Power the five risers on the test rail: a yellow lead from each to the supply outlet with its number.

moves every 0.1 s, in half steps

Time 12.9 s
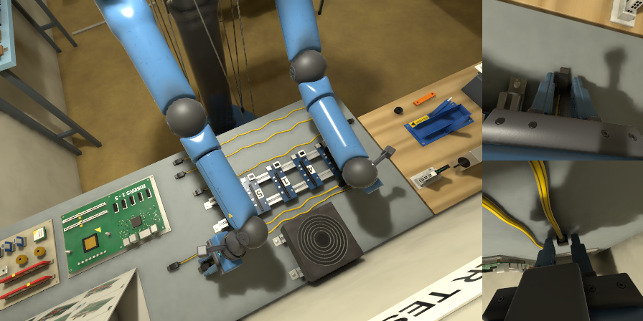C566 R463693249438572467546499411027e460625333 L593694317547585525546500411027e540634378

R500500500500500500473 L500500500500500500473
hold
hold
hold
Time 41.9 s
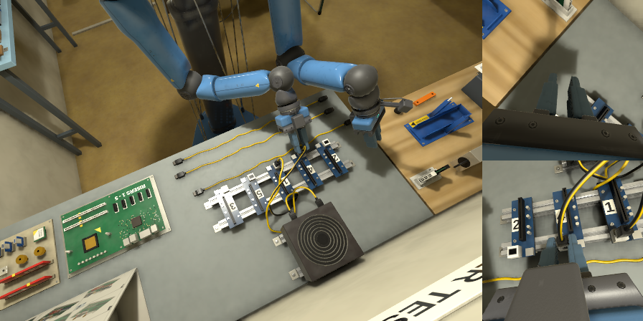C566 R540682337531569435410501457019e447663393 L592672337543585471444500417020e534661415

hold
hold
hold
R497494506
R495488512
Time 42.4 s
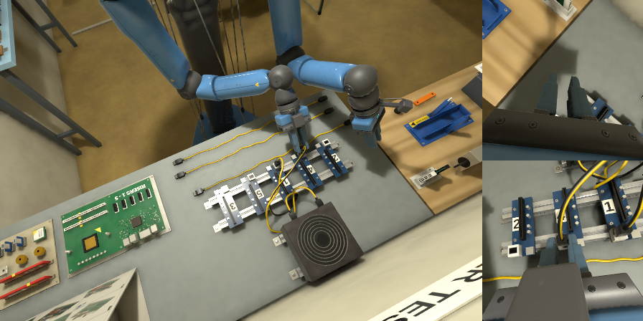C566 R540681338531569435410501457019e447663393 L592672337543585471444500417020e534661415

R490478521
R485470531
R482466534
R484466533
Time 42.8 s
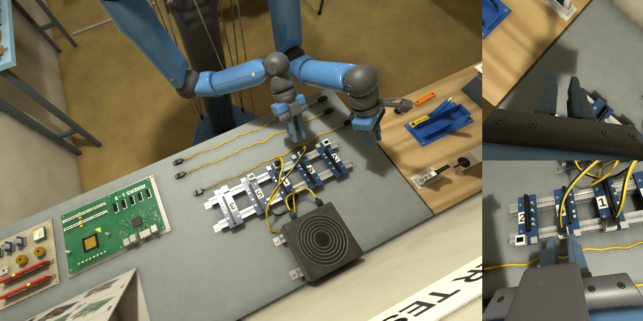C566 R536674344531569435410501457019e445664395 L592672337543585471444500417020e534661415

R490476523
R495488512
R498494504
hold
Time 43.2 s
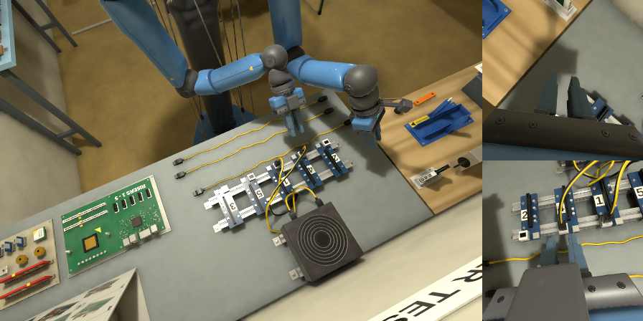C566 R535672347531569435410501457019e445664395 L592672337543585471444500417020e534661415

hold
hold
R500496500 L498496500
R500486500e500486500 L498486500e500486502
R500472500e500470500 L500472500e500472502
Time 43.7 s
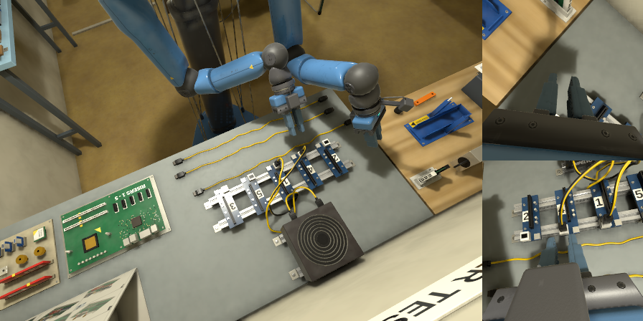C566 R535669347531569435410501457019e445663395 L592669337543585471444500417020e534660415

R500460500e500462500 L500460502e500462500
R500452502e504460500 L500450502e502460496
R500450500e504460500 L500450500e502458496
R500456500e500460500 L500458500e500460500
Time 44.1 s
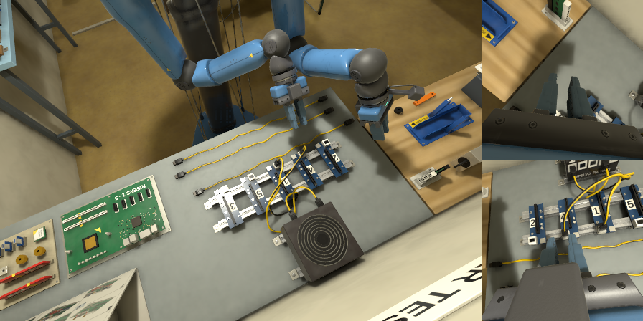C566 R535659347531569435410501457019e446654395 L592659337543585471444500417020e534651415

R500462500e498460500 L500462500e500460502
R500462500e498460500 L500462500e500460502
R498460500e500460500 L500460500e500460502
R498458500e500460500 L500458502e500460500
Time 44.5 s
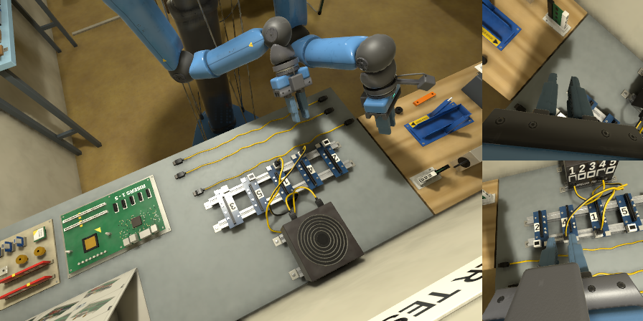C566 R535650347531569435410501457019e446645395 L592650337543585471444500417020e534642415

R500460500e500460500 L500460502e500460502
R500460500e500460500 L500460500e500460502
R500462500e498460500 L500462500e500460502
R500472502e494462501 L498472500e497462506
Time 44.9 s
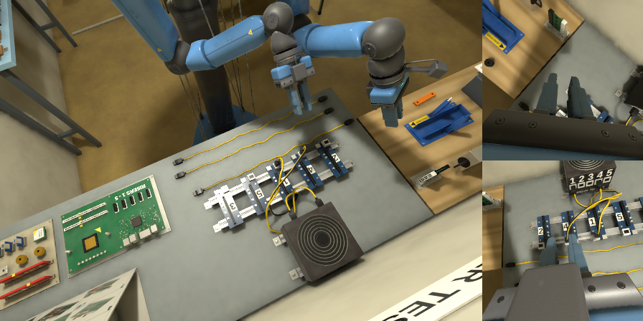C566 R535641346531569435410501457019e445636395 L592641337543585471444500417020e534633415

R500486502e494474501 L498486500e497476506
hold
hold
hold
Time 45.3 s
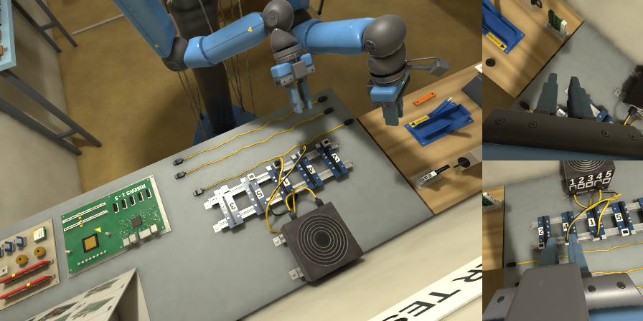C566 R535641347531569435410501457019e445632396 L592641337543585471444500417020e534630415

hold
R498498498500500502507 L500500502500498500507
R491504491497498508500 L497510506500492502500
R482514480496494518500 L493528513502482504500
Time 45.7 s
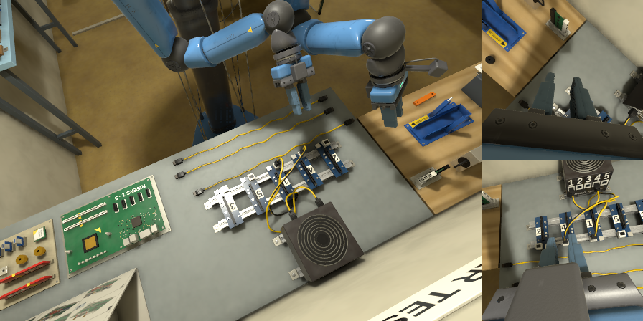C566 R534641345529569434410496456020e445632395 L592643338544586473448500415027e533630416

R464530460496486536500 L487552527501468508500
R448540442496480552500 L480572538503454510500
R433548433497474562500 L475586548503442508500
R423552431501470566500 L474590558504436504500
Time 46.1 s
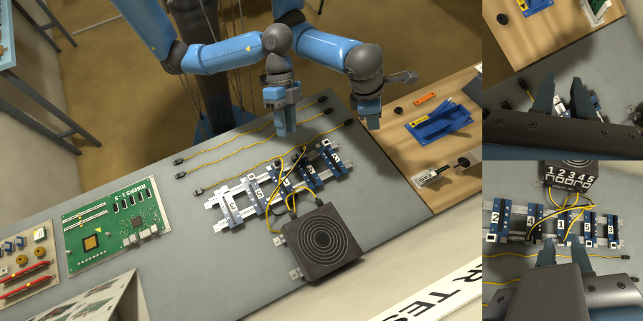C566 R521651332510576436428461442026e444633392 L587660347545589492484499401027e530632420

R416554435507470569500 L473588564504436500500
R412552440511468570500 L473582566502438496500
R409550446517466566500 L473572566501444492500
R405548452523466565500 L478560560501452490500
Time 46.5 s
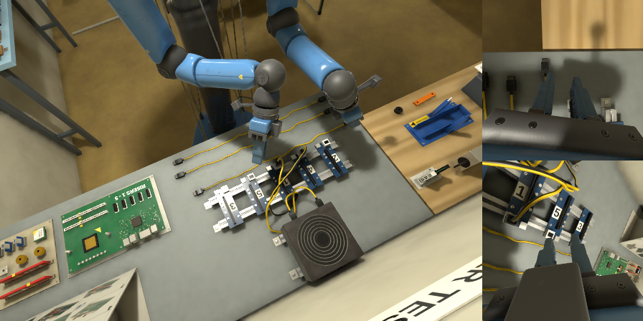C566 R502663319484581444472442424026e442633388 L581677362547587515529500404027e525634426

R404544460530464561500 L483542544501464490500
R401544465534464558500 L489526527501478494500
R398542473538464554500 L497512512500490498500
R400540479543464551500
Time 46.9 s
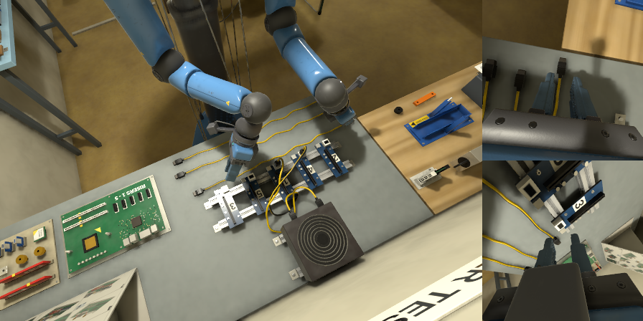C566 R479673312462583459518463409026e439633385 L580682367548585522542499409027e524634429

R407536486544466545500 L500498500
R418530491542470537500
R440520496533478526500
R462510498520488516500
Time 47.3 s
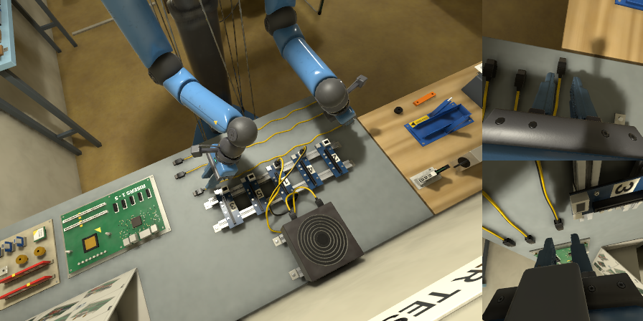C566 R463679310448581474541497409026e438633382 L580682367548585522542500409027e524634429

R482504500509494507500
R496500502502498502500
hold
hold
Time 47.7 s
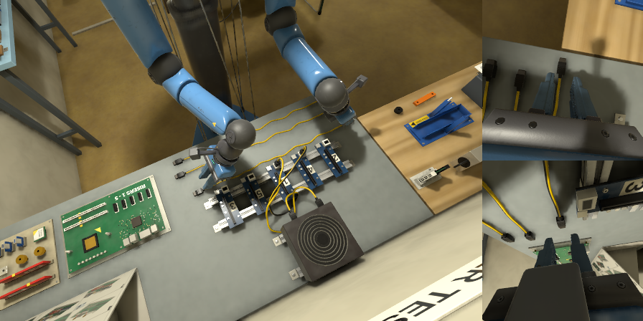C566 R462679310447581475542500409026e437633382 L580682367548585522542500409027e524634429

R498506498 L504508502502498500500
R492516497 L509520507
R487528495 L517530510500498500500
R483536492500498500500 L519538512500498500500
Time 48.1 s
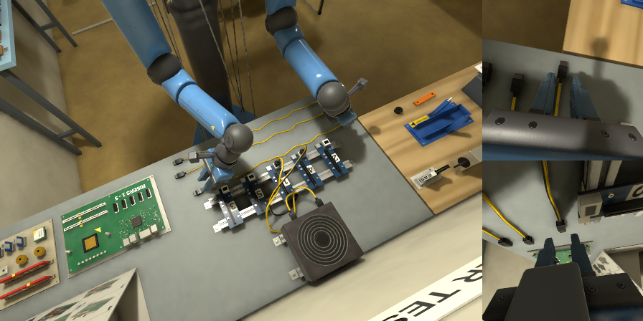C566 R460684309447581475543500410026e437633382 L582687368547585523544500410027e524634429

R483536492 L519536512
R483534494 L517528510
R485530494 L512520505
R487526495 L506514503
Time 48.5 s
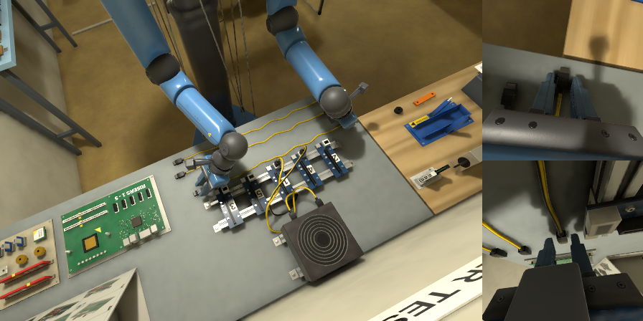C566 R456691307447581475543500410026e435633382 L586693370547585523544500410027e525634429

R490518495 L504506502
R492512497
hold
hold
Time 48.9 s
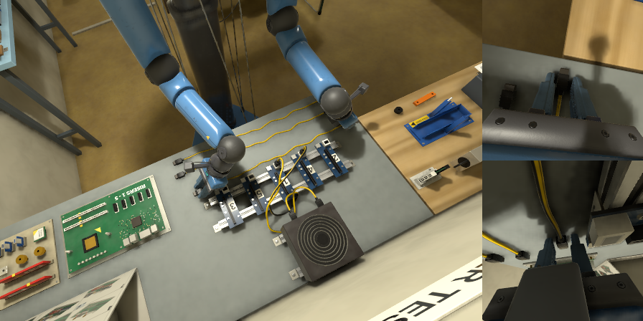C566 R455694307447581474543500410026e435633382 L586694370547585523544500410027e525634429

hold
hold
R500500500500500500473 L500500500500500500473
hold
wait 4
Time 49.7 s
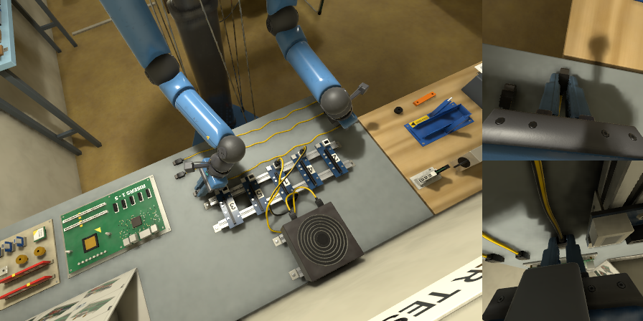C566 R455694307447581474543500410014e435633382 L586694370547585523544500410015e525634429

hold
hold
R500488502 L498488502
R500474504500500498500 L496472504
R501456508497504494500 L491450505500504500500
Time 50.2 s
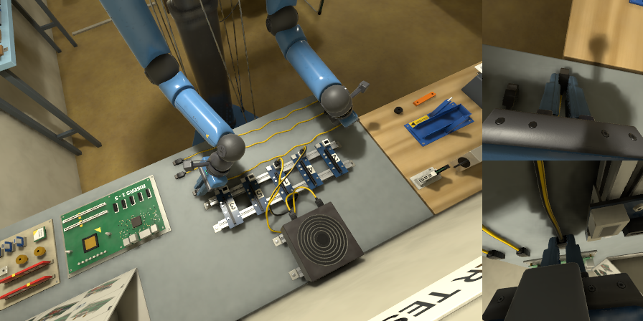C566 R455691307447581474543500410014e434633382 L586691370547585523544500410015e525634430

R501444510493508487500 L489426507500510500500
R503440512487516474500 L483406510502518502500
R507444513480524464500 L477394510502528504500
R509450511478530457500 L471394505502536504500
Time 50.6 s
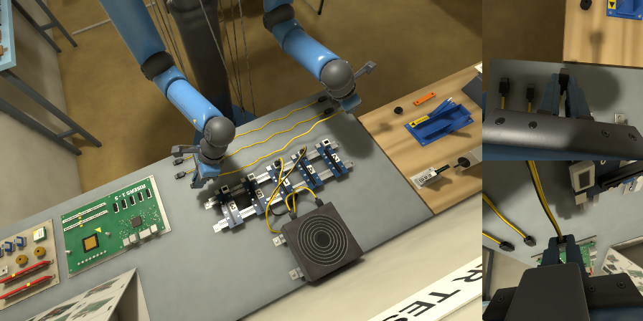C566 R456678309460587471531483406014e429635388 L582671372549586516530501405015e522635435

R511452509477534451500 L467402492502540504500
R511452509477536449500 L457428467502540504500
R511454507479536450500 L448456438502540504500
R509454507479536450500 L439482415500540502500
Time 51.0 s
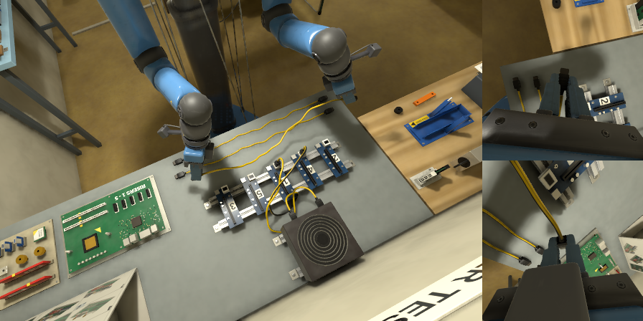C566 R458668312486592463494462408014e422636396 L572655365549587502500502400015e521635434

R511452507479536448500 L432498400500540502500
R510452505481538448500 L429502394500540502500
R506456503483538448500 L427502394498540502500
R501466494483536448500 L429504396498540502500
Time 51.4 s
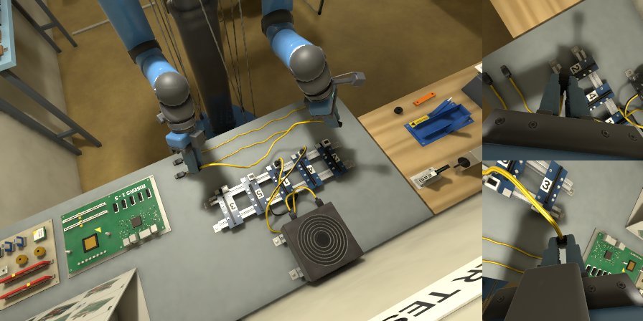C566 R460657313510586451452461421014e416636406 L557655342547587487470502405015e521633424

R494476483483534448500 L428504398498540502500
R487486472486534446500 L428508398498538502500
R482494466488534446500 L430514400498538502500
R480494464487532450500 L432524404498538500500
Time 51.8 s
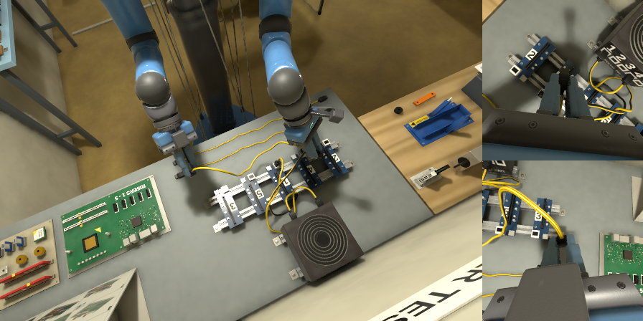C566 R458654307528572437421480442014e414634416 L541657320540588474443501418015e518630412

R481492468489528457500 L432534406496538500500
R486492476491520467500 L431542408496538500500
R492494485494512477500 L431546410496538500500
R497496494497506490500 L438546419494534499500
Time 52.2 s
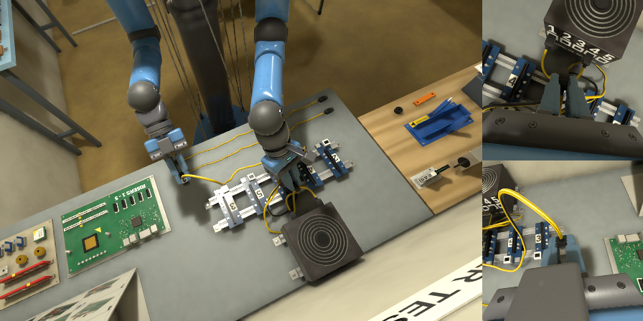C566 R455652302534560427410500457014e415633420 L526666299532587462422501437015e514625401

R498498498 L449546430494532499500
L467546448496526500500
L485542468498520500500
L496532483498514500500
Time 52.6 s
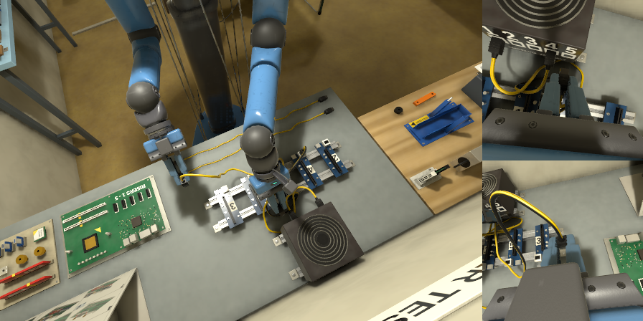C566 R454652301534559427409500458014e415633420 L518676288524585454411501454015e512621394

L503522492498508500500
hold
L502502500
hold
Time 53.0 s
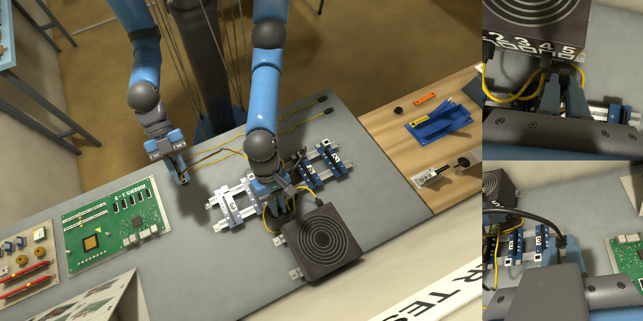C566 R454652301534559427409500458014e415633420 L518678287523585452409500457015e513620394

hold
hold
hold
hold
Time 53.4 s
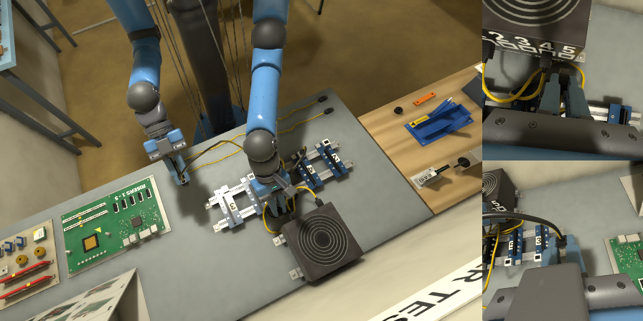C566 R454652301534559427409500458014e415633420 L518678287523585452410500457015e513620394

L503500494
L505500488
L510498485498500500500
L510498483
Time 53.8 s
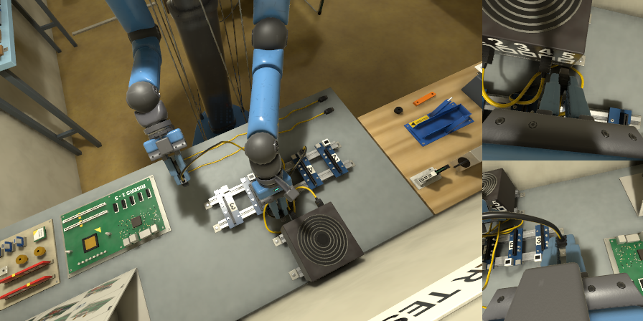C566 R454652301534559427409500458014e415633420 L519678284523585452410500457015e513619392

L508498485
L505498487
L505500487
L508500485498502500500
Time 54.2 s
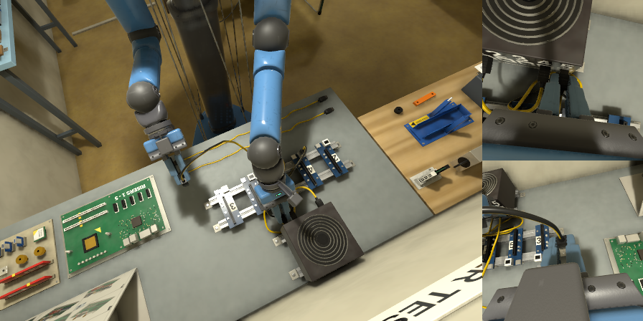C566 R454652301534559427409500458014e415633420 L520678282523585452410500457015e514616388

L510502481496502500500
L512502477496500498500
L513502473
L513502473
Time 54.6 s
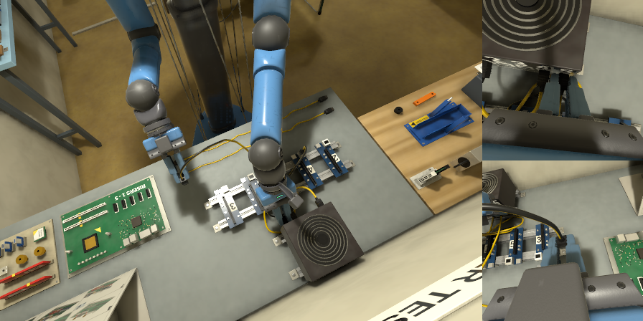C566 R454652302534559427409500458014e415633420 L521678280523585452409501458015e514614386

L510502479494500499500
hold
L507502487496500500500
L503502494500500500500
